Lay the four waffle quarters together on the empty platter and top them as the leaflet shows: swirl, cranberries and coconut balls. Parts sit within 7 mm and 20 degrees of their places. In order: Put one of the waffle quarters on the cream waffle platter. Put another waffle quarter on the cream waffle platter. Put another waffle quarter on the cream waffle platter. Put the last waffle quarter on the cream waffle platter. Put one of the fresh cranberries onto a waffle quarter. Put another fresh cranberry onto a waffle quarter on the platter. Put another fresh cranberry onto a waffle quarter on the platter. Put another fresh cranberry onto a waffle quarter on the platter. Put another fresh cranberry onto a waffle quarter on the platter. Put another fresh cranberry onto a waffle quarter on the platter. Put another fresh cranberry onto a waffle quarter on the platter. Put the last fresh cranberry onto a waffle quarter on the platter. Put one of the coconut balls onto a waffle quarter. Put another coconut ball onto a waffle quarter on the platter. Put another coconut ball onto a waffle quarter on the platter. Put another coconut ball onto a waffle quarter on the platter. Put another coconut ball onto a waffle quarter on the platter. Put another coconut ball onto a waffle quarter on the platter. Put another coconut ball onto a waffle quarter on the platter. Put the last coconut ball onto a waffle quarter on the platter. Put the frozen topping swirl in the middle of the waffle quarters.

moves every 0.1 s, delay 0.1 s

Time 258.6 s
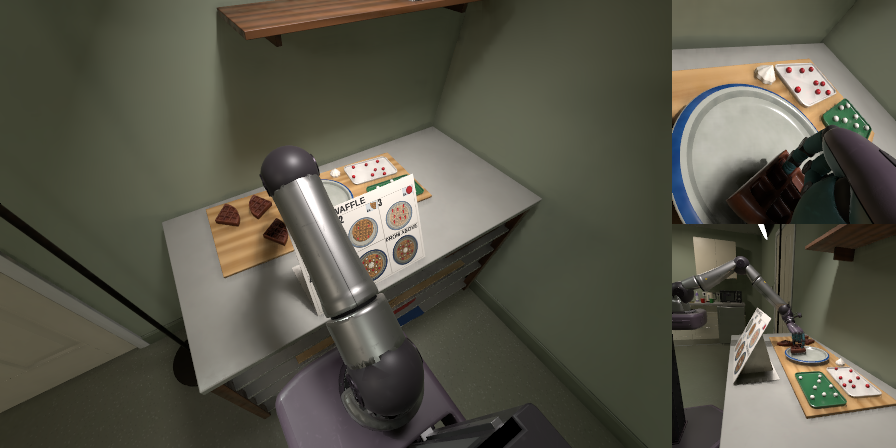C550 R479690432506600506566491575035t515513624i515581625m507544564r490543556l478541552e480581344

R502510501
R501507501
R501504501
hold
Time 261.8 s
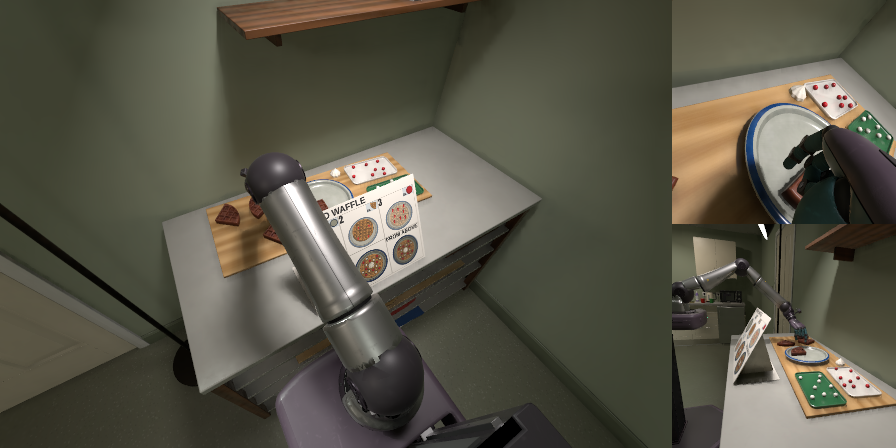C550 R453685432498599512560491580044t515506624i515587625m507544574r490541566l479539560e473582340

R441500498504493506500e484517498
R446502498504494505500
R454504499503495505500
R464506499503497504500
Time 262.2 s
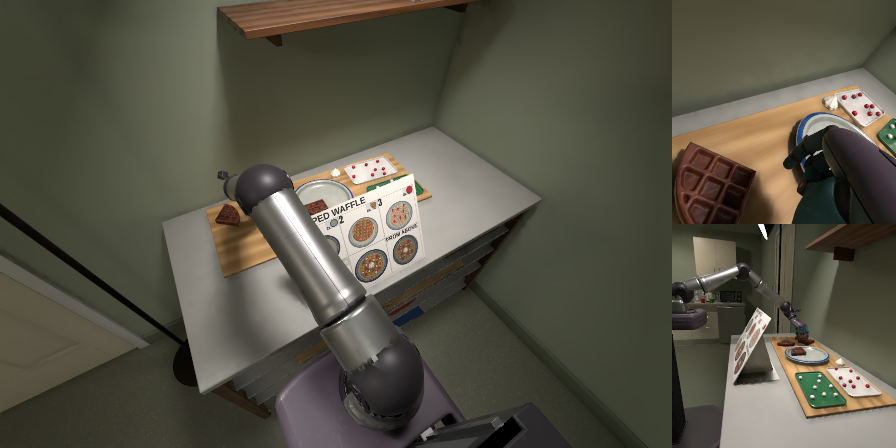C550 R434686432491598516554491584044t515506624i515587625m507544574r490541566l479539560e468588339

R476508499502498503500
R486508499
R494505499
hold
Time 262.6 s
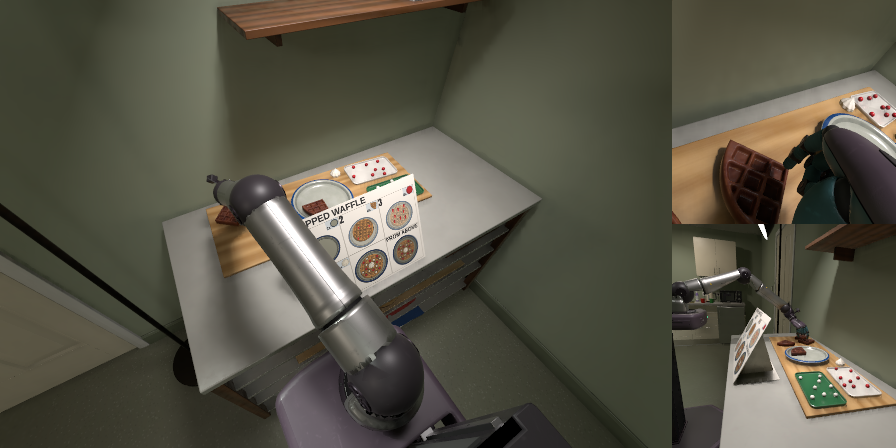C550 R427689432489598518553491584044t515506624i515587625m507544574r490541566l479539560e465592339

hold
R501499500
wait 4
R502498500
hold
hold
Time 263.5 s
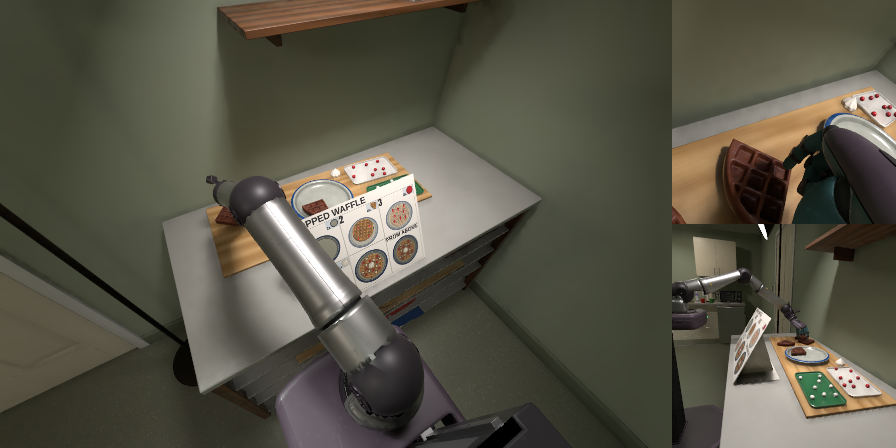C550 R427689432488598518553491584044t515506624i515587625m507544574r490541566l479539560e465592339

R502506500
R501513501
R501517501
R501516500
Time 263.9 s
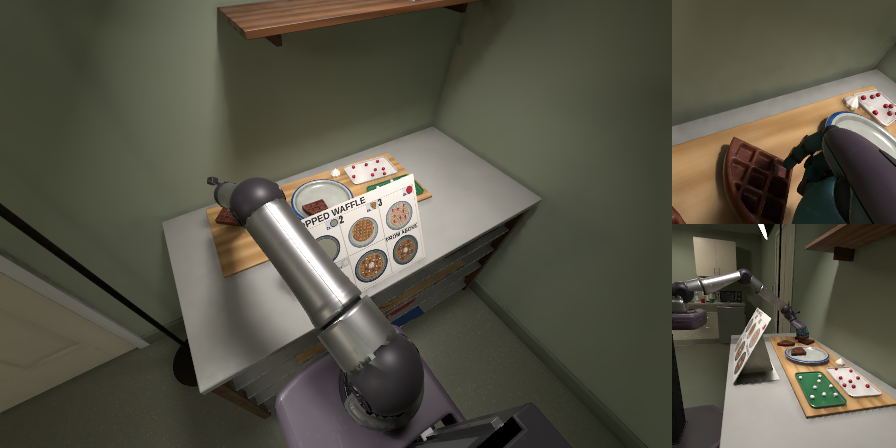C550 R427692433488598518553491584044t515506624i515587625m507544574r490541566l479539560e465595339

R502511499
hold
hold
hold
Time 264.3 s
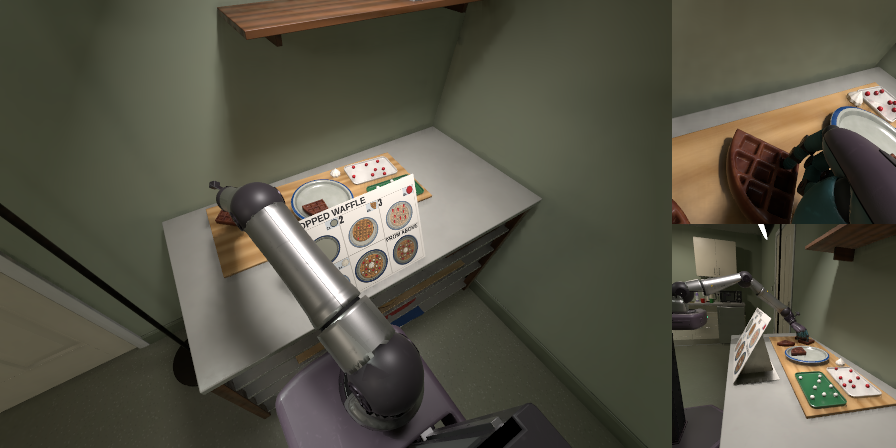C550 R427695432489598518553491584044t515506624i515587625m507544574r490541566l479539560e464597339

hold
hold
R501500499
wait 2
R501501500
R501502500i500499500
hold
Ri501499500
R501502499
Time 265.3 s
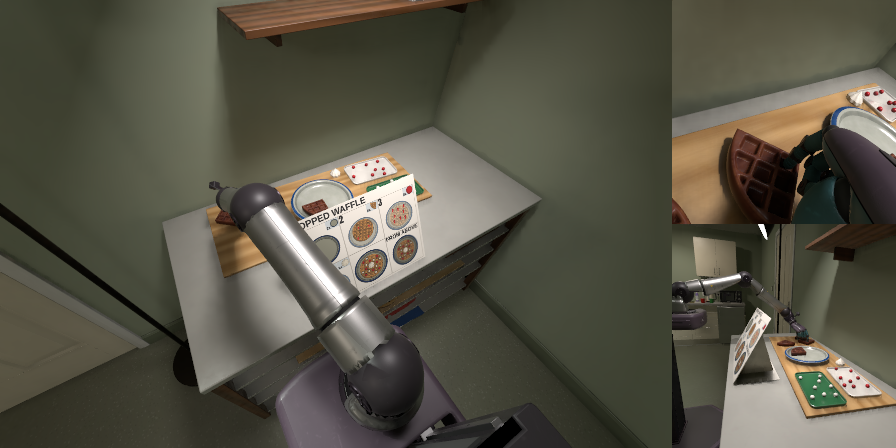C550 R427695433489598518553490584044t515506624i515587625m507544574r490541566l479539560e464597340

hold
Ri501498500
hold
Rt500511500i500487500
hold
Rt500510500
Rt500501500i500496500l500500499
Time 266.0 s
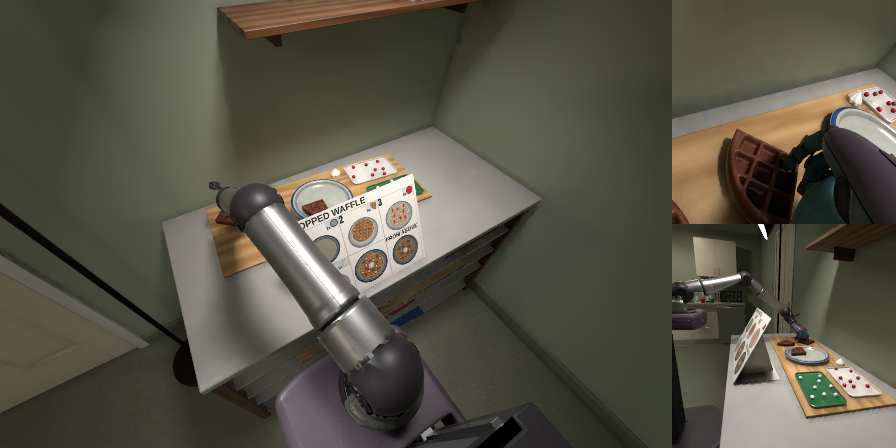C550 R427695433489598519553490584038t515511625i515584625m507544574r490541566l479539560e463597339

Rt501505500i501493500m500500497r500500497l500500497
Rl501500497
R501499499t501507500i501491500m500500497r500500497
R501492499m500500497r500500497l501501497
R503484500499501501500t500507499m500500497
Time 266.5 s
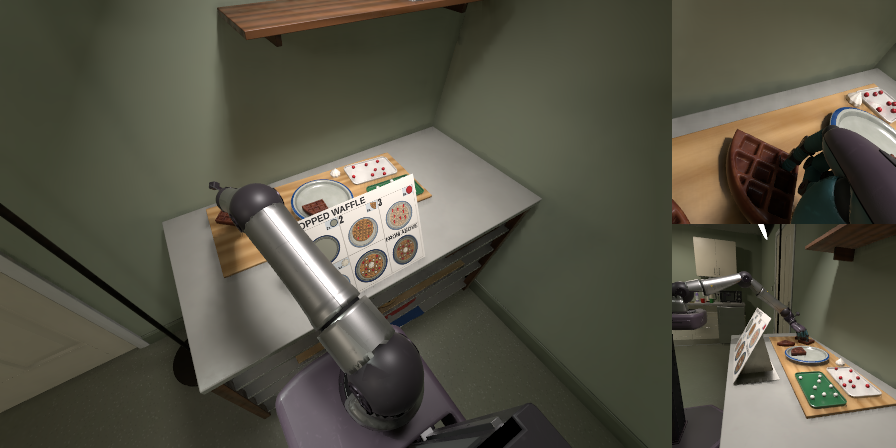C550 R427695433489598518553490584038t515511625i515583625m507544571r490541563l479539557e464597339

R507475501499503501500m500500497r500500497
R516472502500507500500t500508499m500500497r500501497l500500498
R525474505500511500500
R536480508500515500500m500500497r500501497l500500498
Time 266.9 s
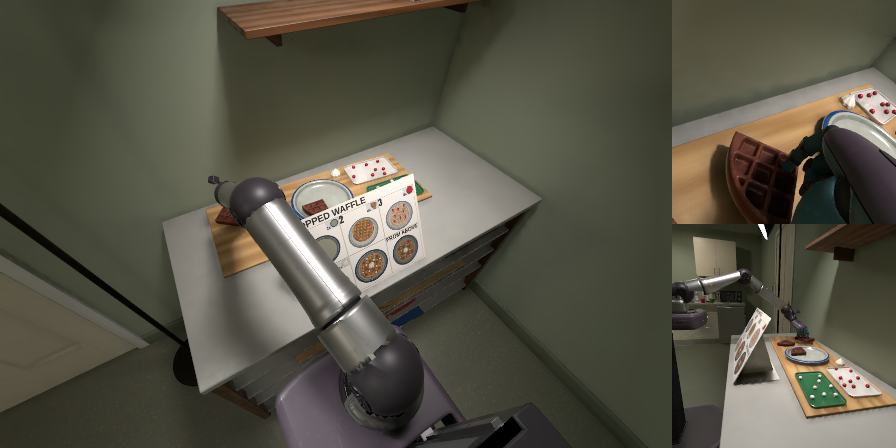C550 R430688433489598518557491582037t515511624i515583625m507544567r490541559l479540554e466591339

R545486511500519500500e514495509
R551492512499521500500
R554496512500522500500m500501499r500501499l500501499
R555499512500523500500
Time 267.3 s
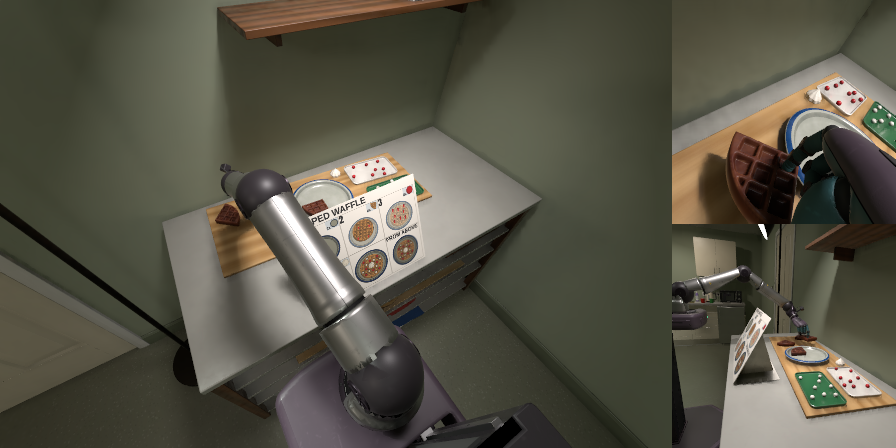C550 R444684437493598520573491568037t515511624i515583625m507544564r490542557l479540552e470590342

R555500512500523500500
R553500512500521500500
R549502511500519500500
R540503509500514500500
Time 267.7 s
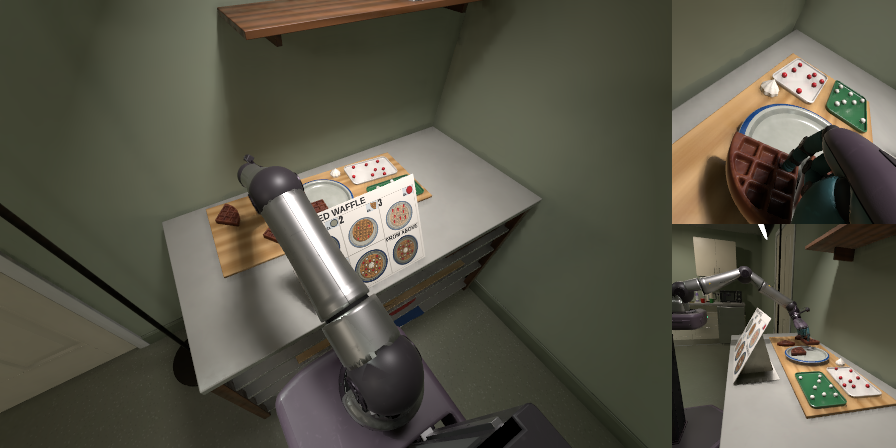C550 R462684441498598521587491548038t515511624i515583625m507545564r490542557l478541551e475592346

R530505506500509500500
R520505504500505500500
hold
hold
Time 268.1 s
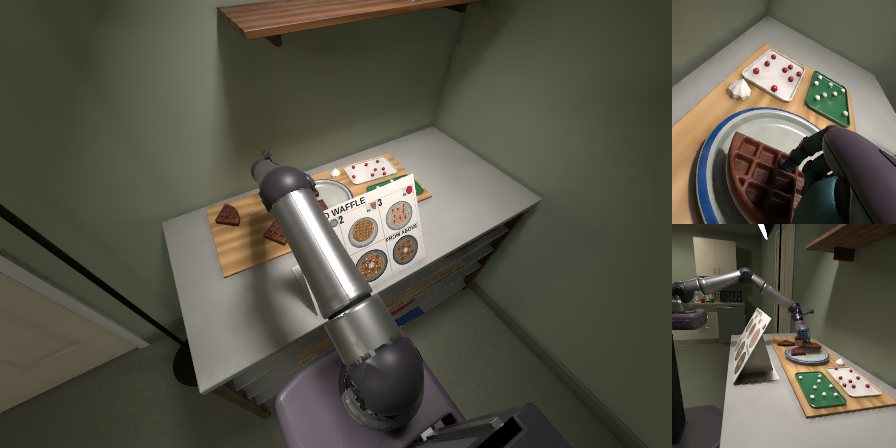C550 R471686443500598521592491538038t515511624i515583625m507545564r490542557l478541551e477594348

hold
hold
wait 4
R501505500500501500500
R502511500
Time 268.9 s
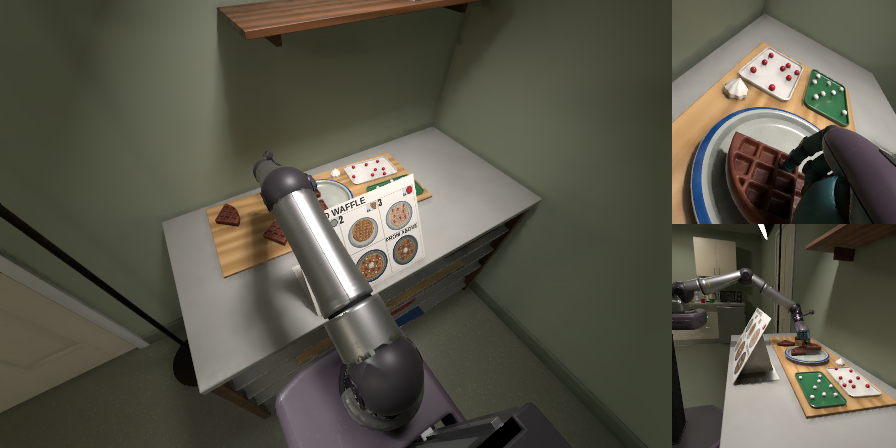C550 R472686443501598521592491538038t515511624i515583625m507545564r490542557l478541551e477595348

R503516500500502500500
R504515499
R504512499
R504509499
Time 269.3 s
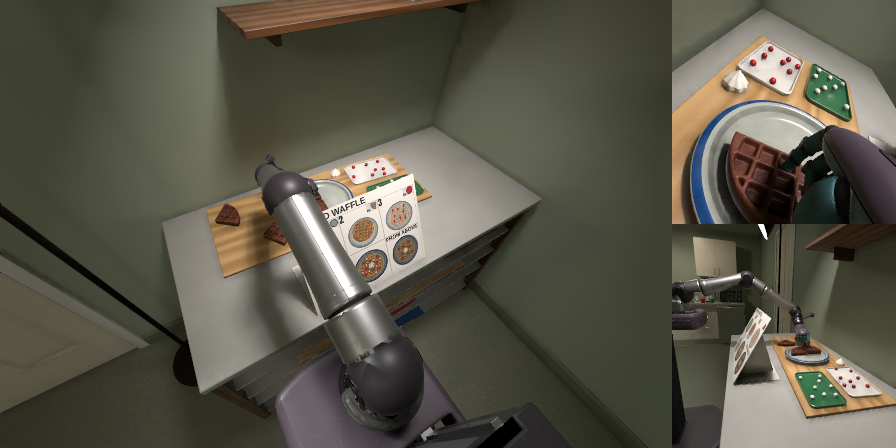C550 R473691443501598521593491536038t515511624i515583625m507545564r490542557l478541551e477599349

R503507499
R502505499
hold
hold
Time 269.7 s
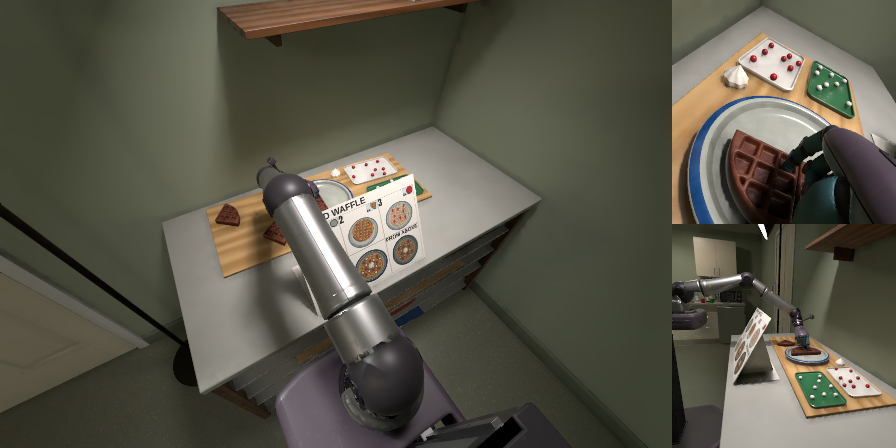C550 R473693443501598521593491536038t515511624i515583625m507545564r490542557l478541551e477600349

Rt501506500i500494500
Rt500502500i500498500
Rt500499500i500501500
Rt500497500i500503500
Rt500496500i500504500
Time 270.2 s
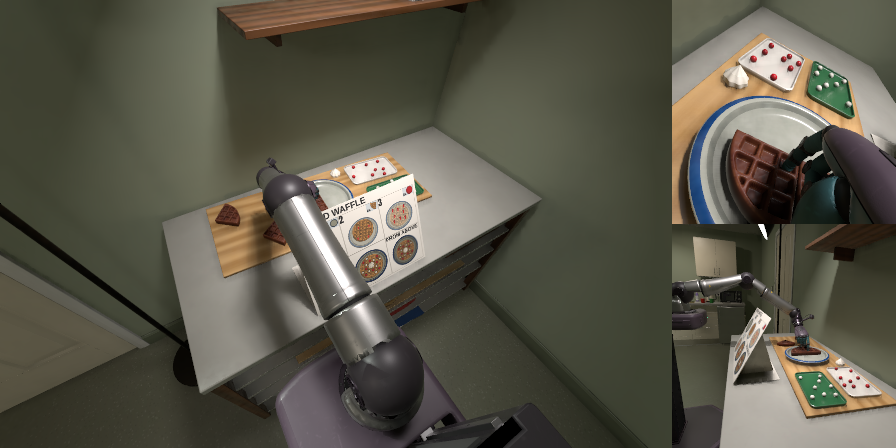C550 R473693443502598521593491536040t515509624i515584625m507545564r490542557l478541551e477600349

Rt500497500
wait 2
R501498499
R501492499
R500484498e503490499
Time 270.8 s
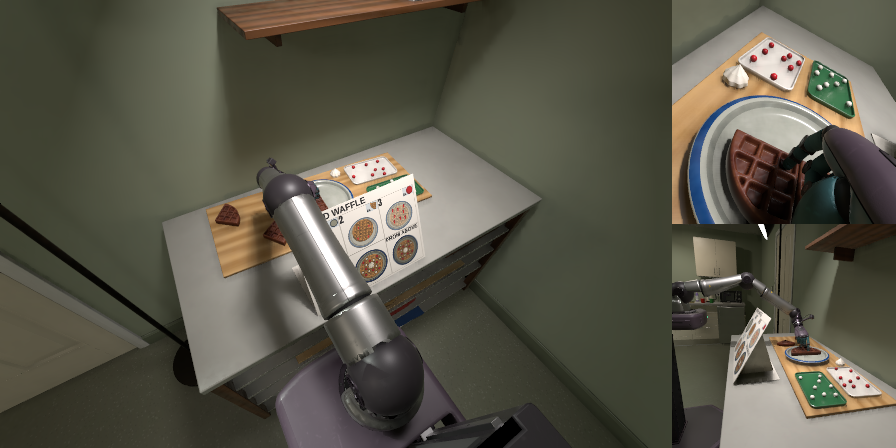C550 R473693443501598521593491536044t515507624i515587625m507545564r490542557l478541551e477600349

R496479493m500499504r500499502l500499502e503483496
R492480484498500501500m500499507r500497504l501498505e500480494
R484484472495500502500m500499507r500498506e496477490
R476489461492501503500m500500506r500500504e494476486
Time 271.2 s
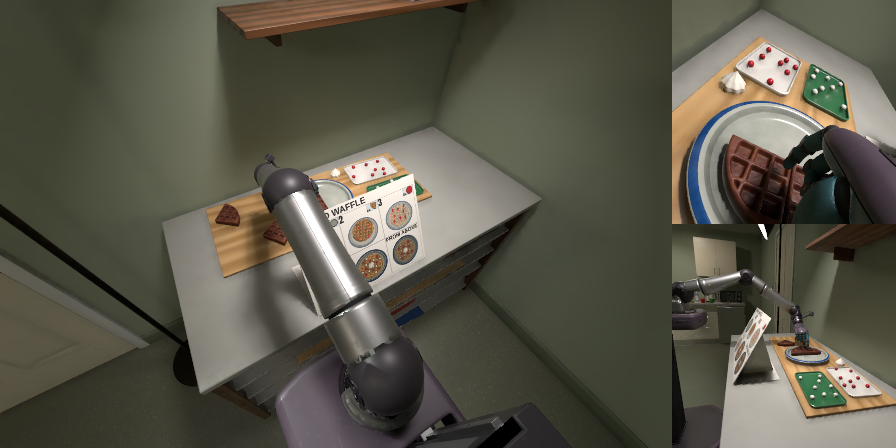C550 R471687440501598520593492536044t515506624i515587625m507544569r490540560l479539555e477593347

R470493453490501504500r500499503l500500502e493477486
R468496449489501504500m499500503r500500502l500500502e493480486
R469499448489501504500r500500502e494482487
R469500450489501504500r500500502l500500502
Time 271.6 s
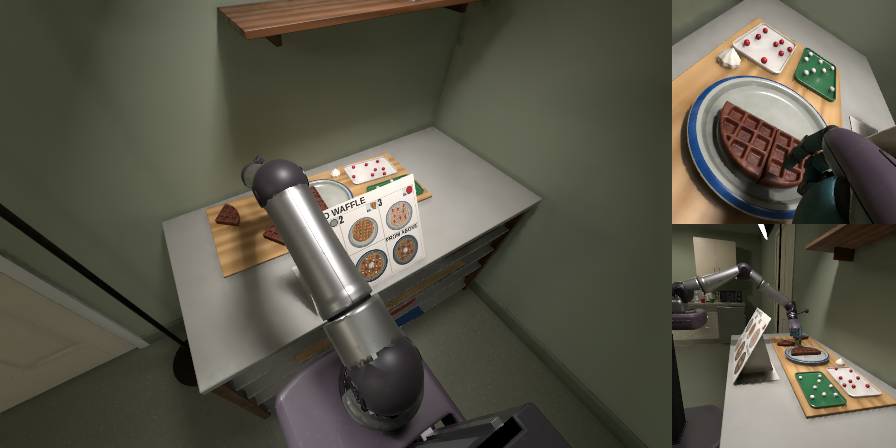C550 R461685425496599509593500536044t515506624i515587625m506544574r490540564l479539558e475585342

R473503455490500503500r500500502
R477505462492500503500
R484508472494500502500
R490508482
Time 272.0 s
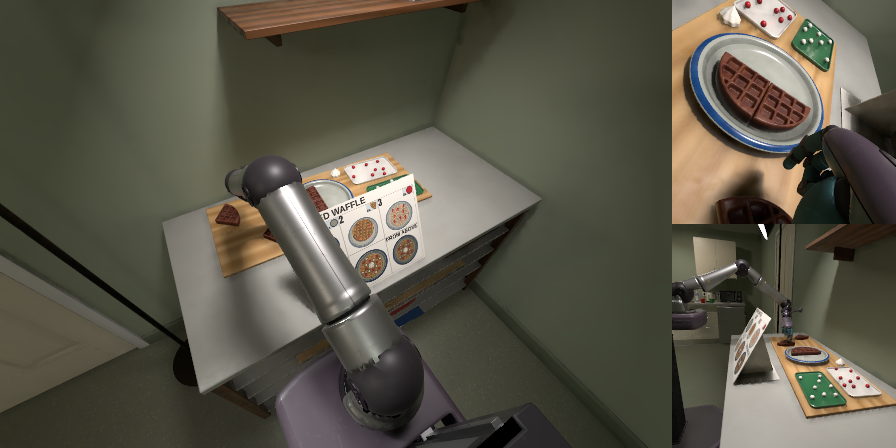C550 R452687410493600499593507535044t515506624i515587625m506543574r490540566l478539559e473582339

R495507490
hold
hold
hold
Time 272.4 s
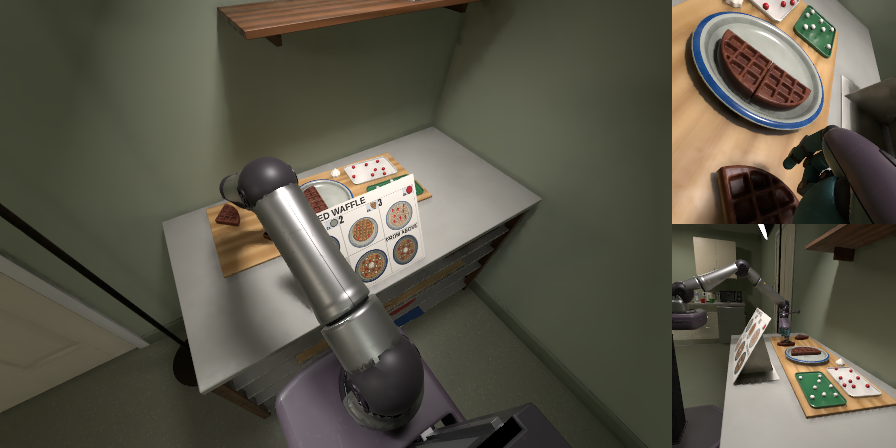C550 R450689407492600497594508534044t515506624i515587625m506543574r490540566l478539559e472582339

hold
R501506500
R501513500
R501518500
R501517499
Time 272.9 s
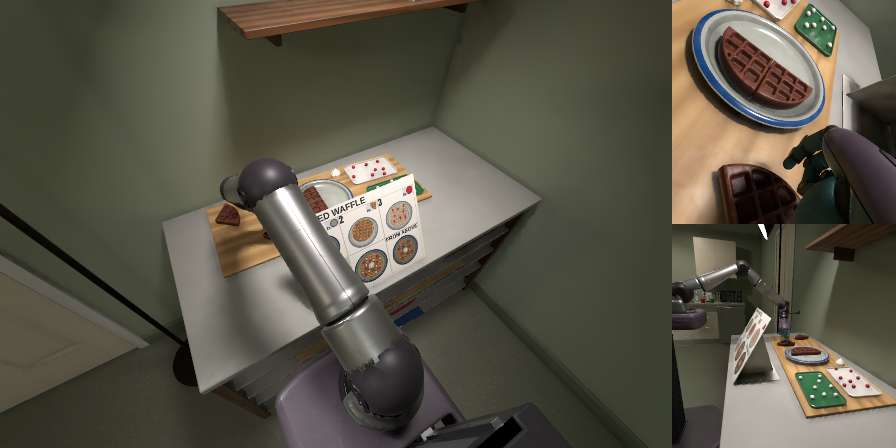C550 R450691407492600497594508534044t515506624i515587625m506543574r490540566l478539559e471585339

R501511499
hold
hold
hold
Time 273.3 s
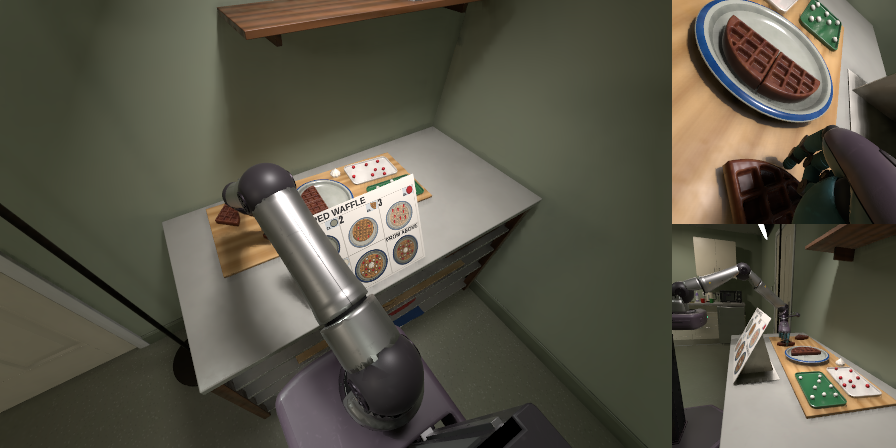C550 R450695407492600497593508534044t515506624i515587625m506543574r490540566l478539559e470586340

Rt500512500i500488500
hold
hold
Rt500499500i500498500
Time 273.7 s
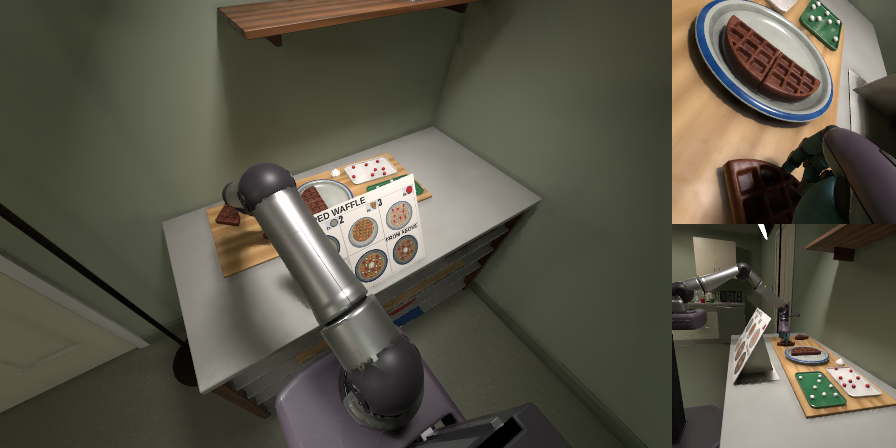C550 R450695407492600497593509534035t515512625i515580626m506543574r490540566l478539559e470586340

Rt501503500i501494499m500500498r500501499l500500499
Rt501505500i501492499m501500497r500500497l501500497
R501498499t501508499i501491499
R501491499m500500497r500500497
R502483502500499500500t500509499m500500497r500500497l501501498
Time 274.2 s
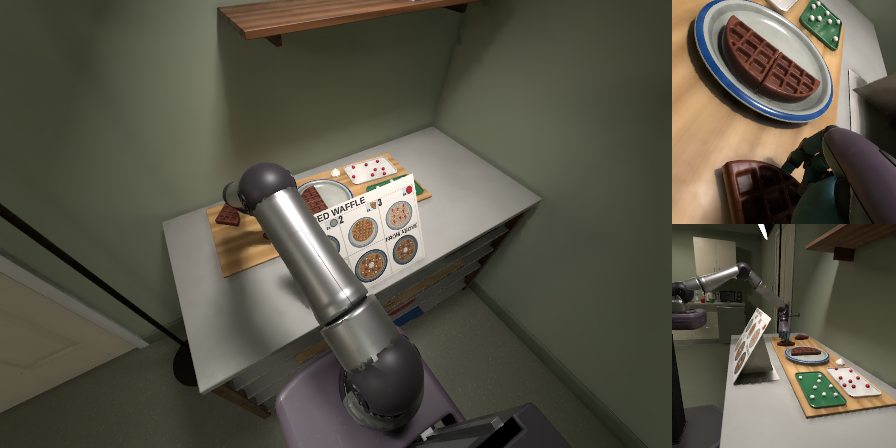C550 R450695407492600497593509534035t515512624i515579625m507544571r490540563l479539557e470586340

R506474505500498500500m500500497l500501498
R512472513500494500500m500500497r500500497l500500498
R519475522500489500500m500500497r500500497l500500498e518486505
R526481532500484500500e523490510
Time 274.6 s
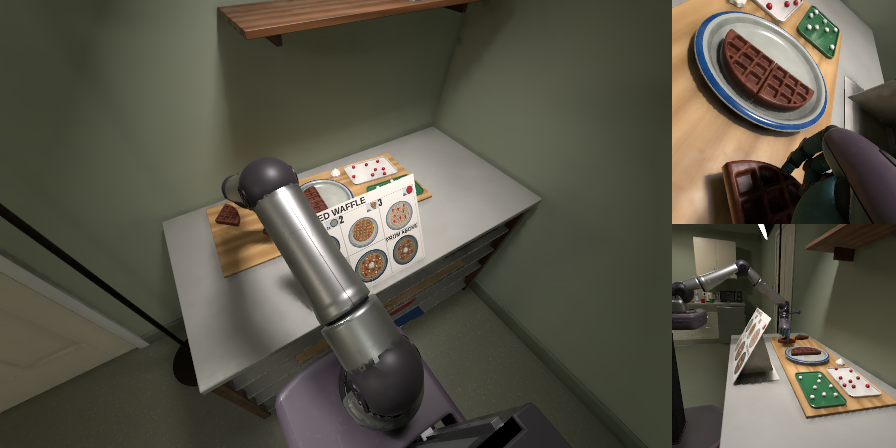C550 R452687409492600497592509538034t515512624i515579625m506544568r490540560l479540554e474581339

R532488539500481500500m500500497r500501498l500501498
R536493543500478500500
R537496545501477500500
R538498546501477500500m500501499r499501499l500501499
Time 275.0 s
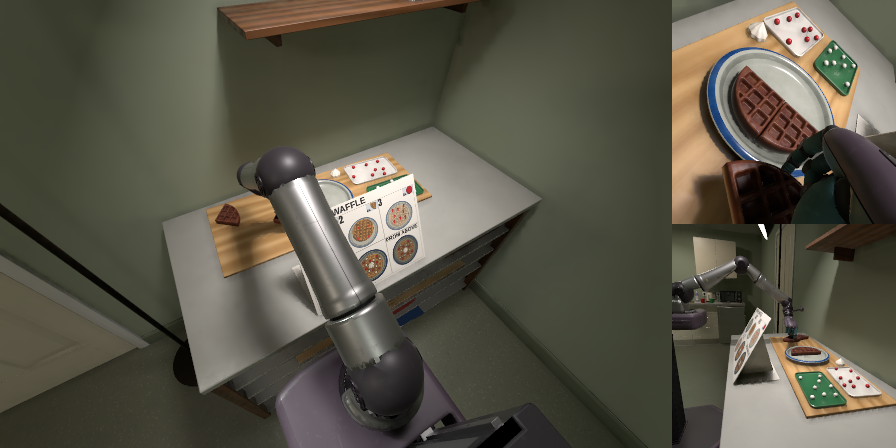C550 R462684422493600494582509557034t515512624i515579625m506544565r491541558l479540552e482579344

R538499546501477500500
R538499546500477500500
R537499546501476500500
R537499546501476500500e541517521
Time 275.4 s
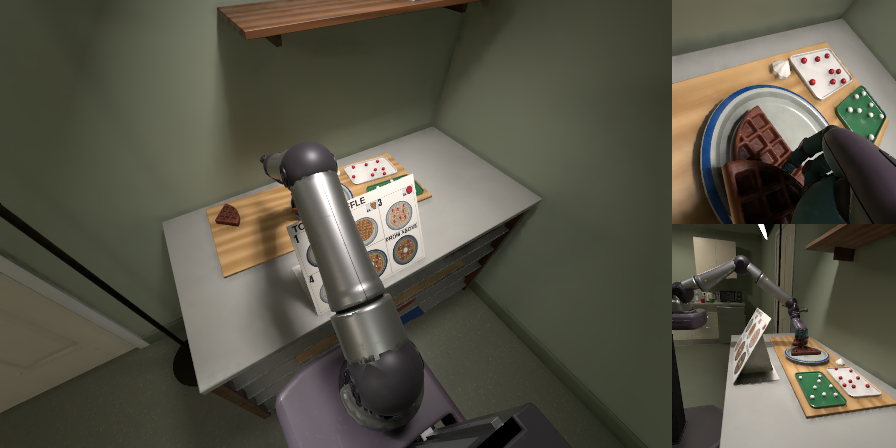C550 R474683437495600493564509577035t515512624i515579625m506545564r490542557l478541552e493582350

R538499545501477501500
R536500543500479501500
R534501540500482501500
R527504533501486500500
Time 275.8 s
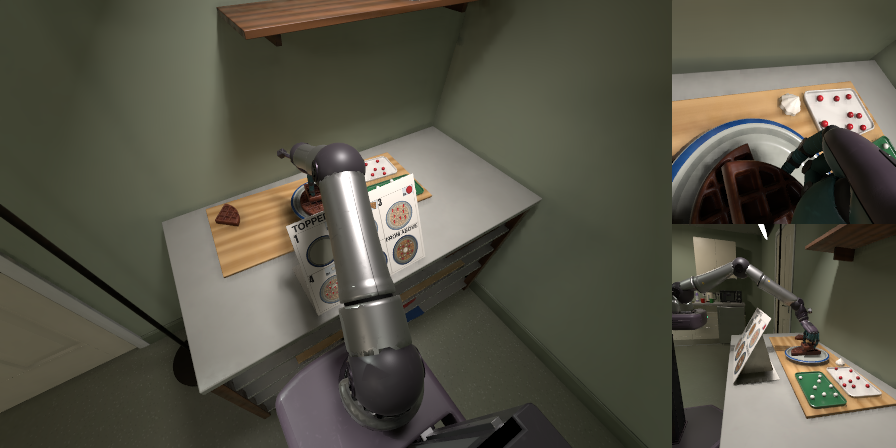C550 R486683452497600491542509590035t515512624i515579625m506545564r490542557l478541551e506589356

R521505525501491500500
R513505515
R507503507
hold
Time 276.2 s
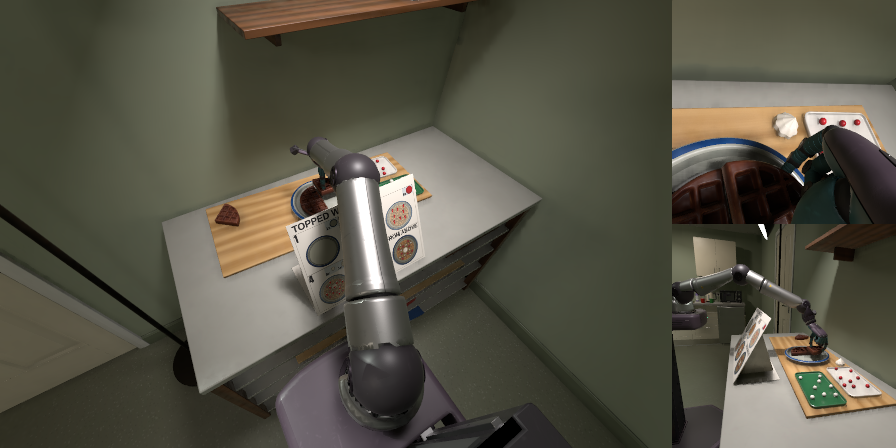C550 R492685460497600491532509594035t515512624i515579625m506545564r490542557l478541552e511596359

hold
hold
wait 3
R499499498
hold
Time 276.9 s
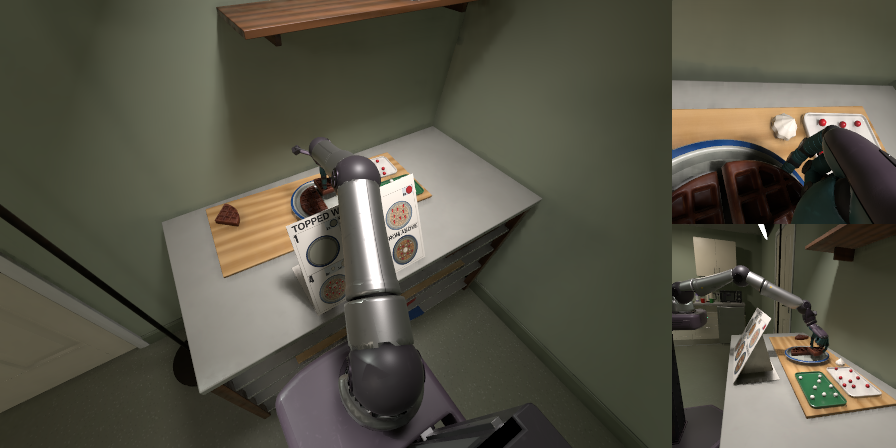C550 R493686461497600492532509594035t515512624i515579625m506545564r490542557l478541551e511596359

hold
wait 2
R501501500500501500500
R502504500500502500500
R502508500
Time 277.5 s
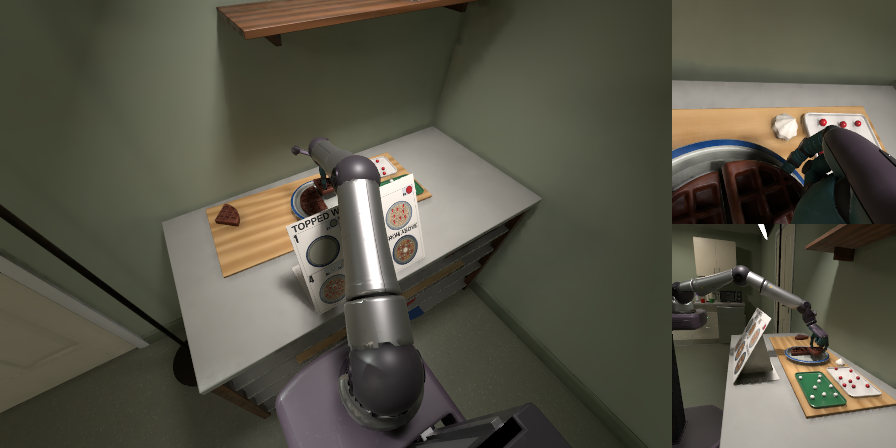C550 R493686461497600492532509594035t515512624i515579625m506545564r490542557l478541551e510597359

R501511499
R500511498
R499512497
R499511497
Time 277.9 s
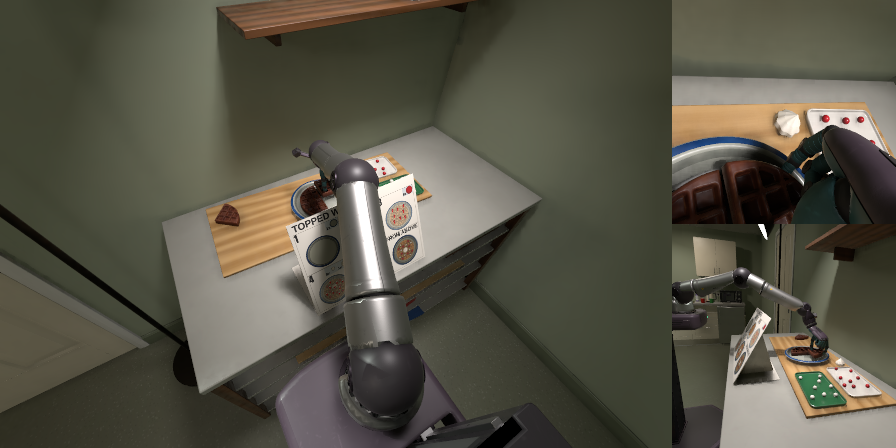C550 R493689461497600492534509594035t515512624i515579625m506545564r490542557l478541551e510599360

R500510497
R500506497
R501504498
hold
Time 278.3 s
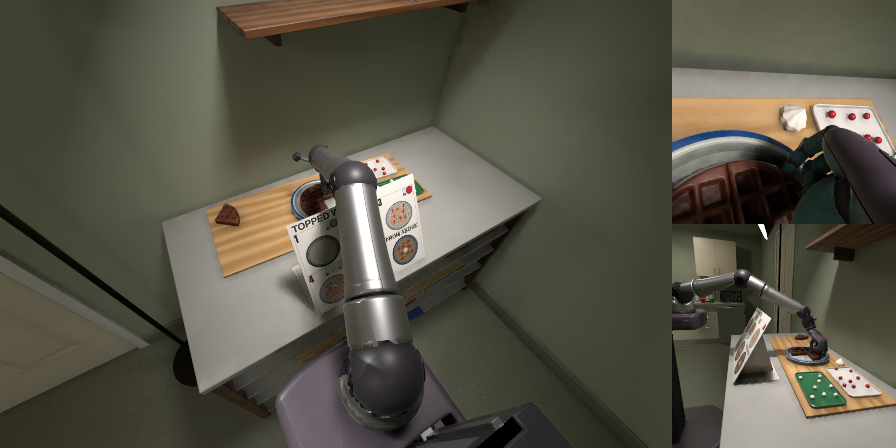C550 R492693460497600492534509594035t515512624i515579625m506545564r490542557l478541551e509600360

hold
Rt501508500r500501499
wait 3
Rt501506500i500494500
Rt500502500i500498500
Rt500499500i500501500
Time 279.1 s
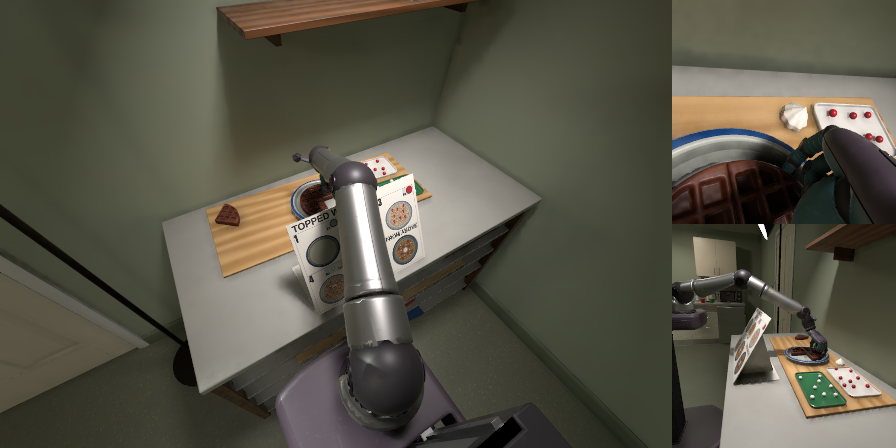C550 R493693460497600492534509594037t515511624i515580625m506545564r490542556l478541551e509601360

Rt500497500i500503500
Rt500495500i500505500
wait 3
R500498499t500501500
R500491499t500501500
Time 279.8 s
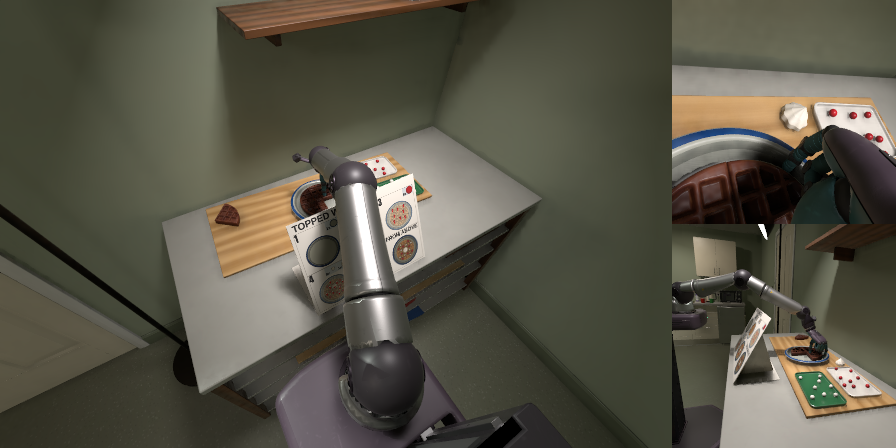C550 R493693460497600492534509594043t515507624i515584626m506545564r490542556l478541551e509601360

R498484498
R491479496i500501500m500499503r500499502l500499502
R480479492501501501500i500501500m500499506r500497503l500499504
R463484486501503503500m500500506r500499506l500499503
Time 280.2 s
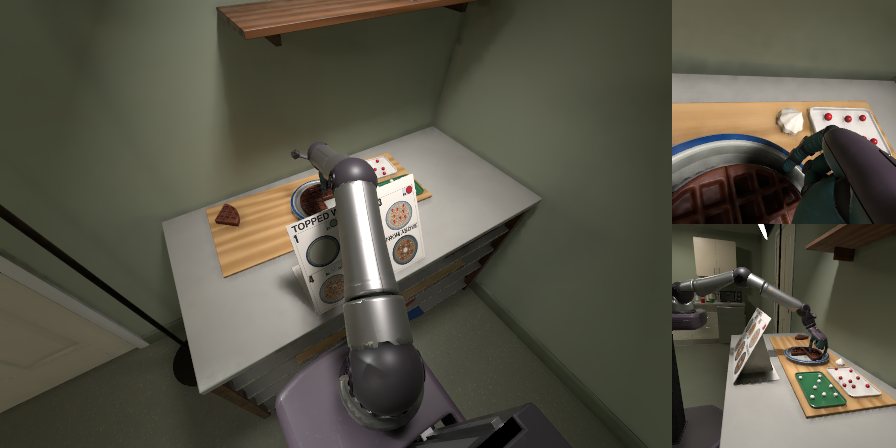C550 R490688459497600492534509594042t515507624i515585626m506544566r490541558l478541553e508597359

R449488482502504505500m500500506r500499504l501499505
R439494477502505507500m500500505r500500503e472488491
R434497476503505508500t500501500r500500502l501499504e469491491
R433499475503506508500r500500502l500500502e467494489
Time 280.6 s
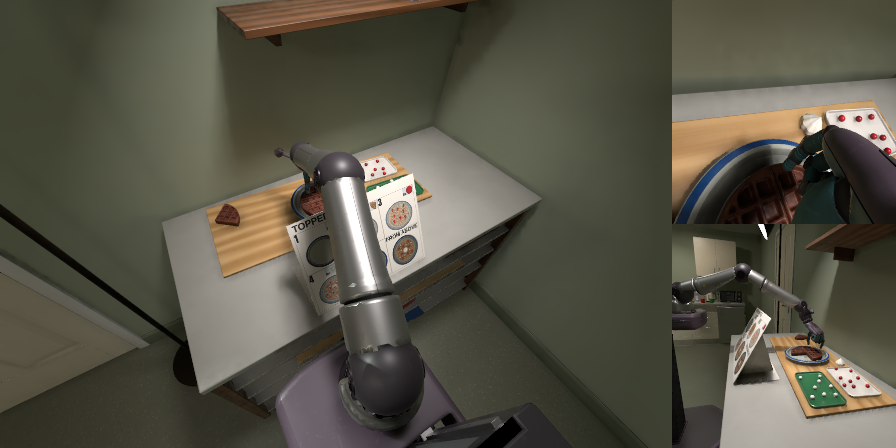C550 R472685453490599495538509592042t515507624i515585626m506544573r490540563l479539558e500591356

R432499476504506508500m500500501r500500502e464497488
R432500475504506508500r500500502l500500501
R433499476504506508500r500500502
R433499475504506508500
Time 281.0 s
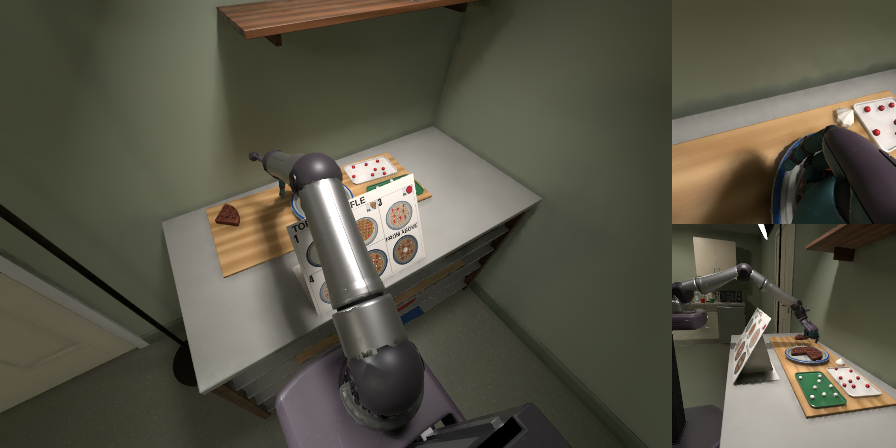C550 R449685446481598500544508590041t515508624i515585626m506544574r490540565l478539559e488590351

R433499476504506508500
R433500475504506508500
R433500476504506508500
R433500475504506508500
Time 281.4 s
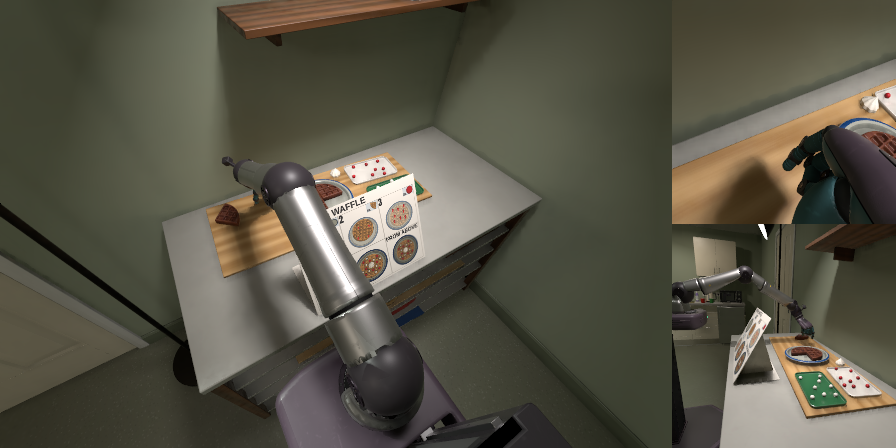C550 R426685438472596506549508587041t515508624i515585626m506544574r490540566l478539560e475592346

R435500476504506508500e467521485
R441502478504505507500
R450505482503504505500
R463509486
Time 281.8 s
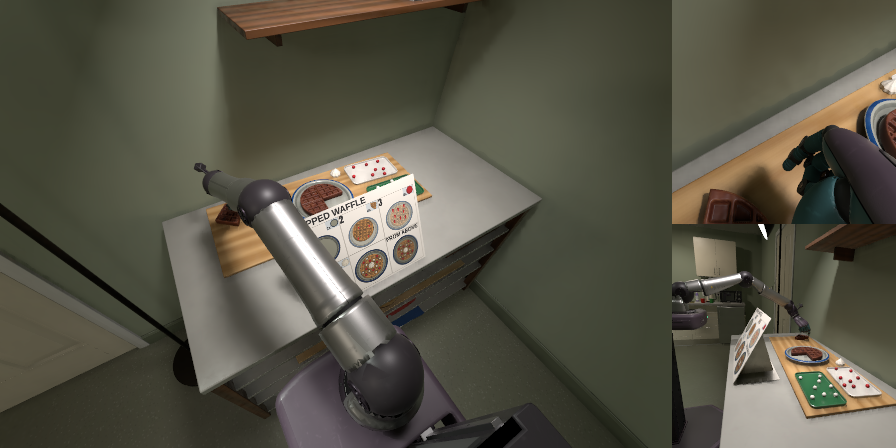C550 R405686432466593512554509584041t515508624i515585626m506544574r490540566l478539560e465599341

R475510491501501502500
R487507495
hold
hold
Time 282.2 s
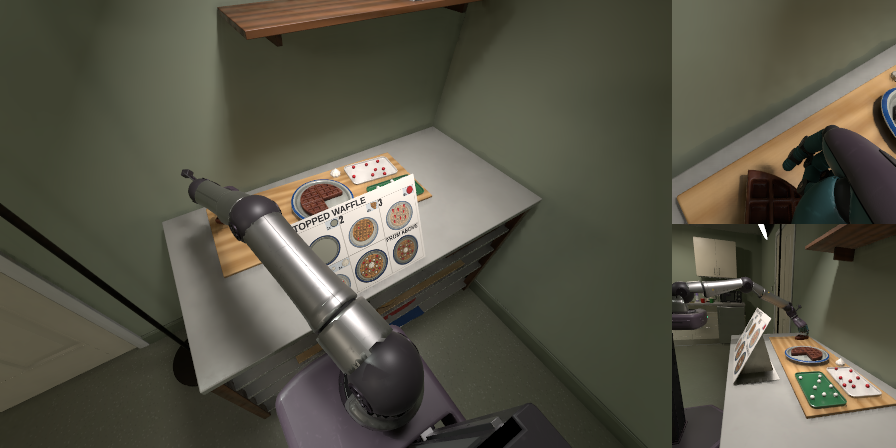C550 R398689430464592514555509583041t515508624i515585626m506544574r490540566l478539560e461605339

hold
R502499499
hold
R502503499
R502510500
R502516500
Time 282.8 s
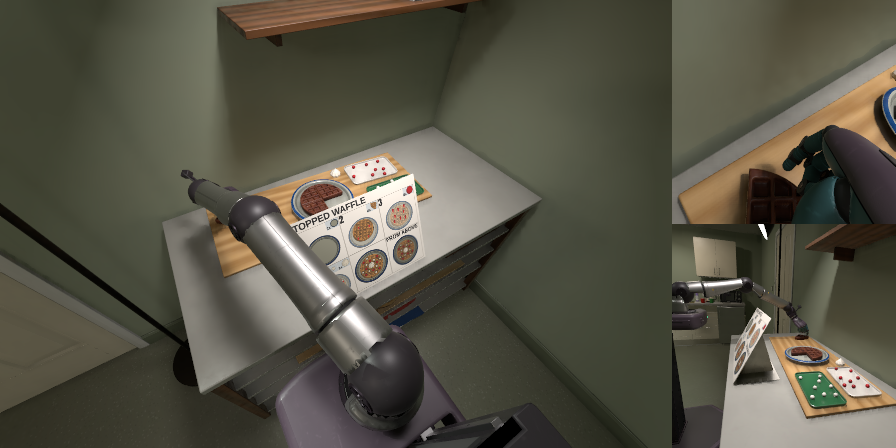C550 R398689430464592514554509583041t515508624i515585626m506544574r490540566l478539560e461606339

R502518500
R502514499
hold
hold
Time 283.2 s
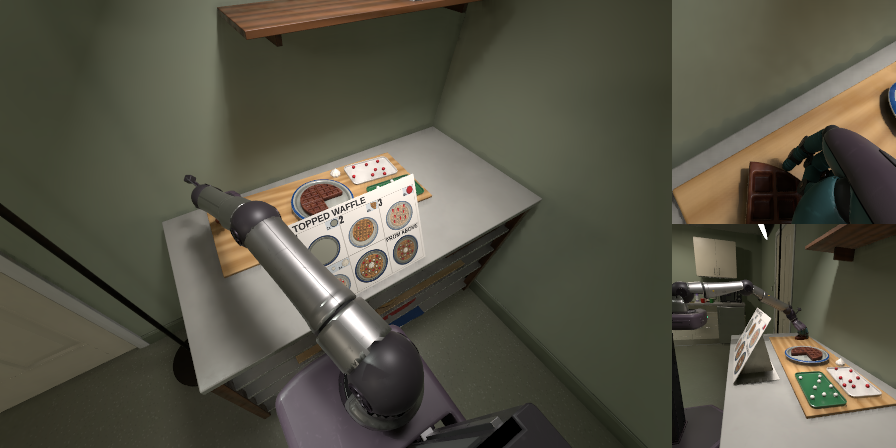C550 R398695430464592514554509583041t515508624i515585626m506544574r490540566l478539560e461609339

hold
hold
Rt500510500i500490500
Rt500504500i500496500
Rt500509500i500493500m500500497r500500497l501500497
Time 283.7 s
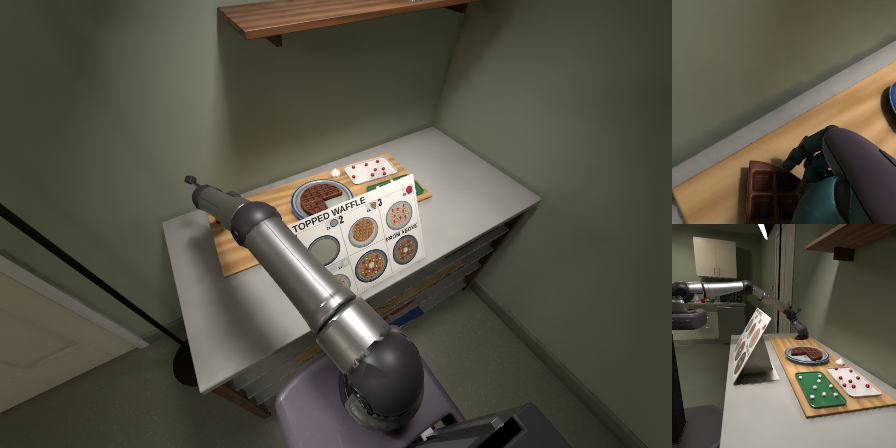C550 R398695430464592513554509583039t515509625i515582626m506544574r490540566l478539560e461609340

hold
R501498499t500509499i501492499m500500497r500500497
R501492499m500500497r500500497l501500497
R504483500t499508499i501492499m500500497r500500497
